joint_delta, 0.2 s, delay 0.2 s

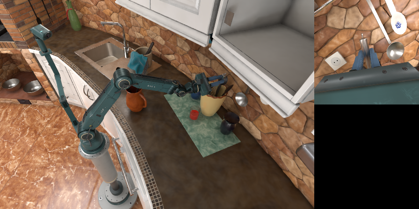R joints 21 35 87 7 -41 24, 672 -285 347, 88 -43 18, -36 -87 -34, 20. Camera -35 -649 921, 42 54 -73, 79 -62 0

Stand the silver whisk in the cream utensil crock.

R451559524552417405480
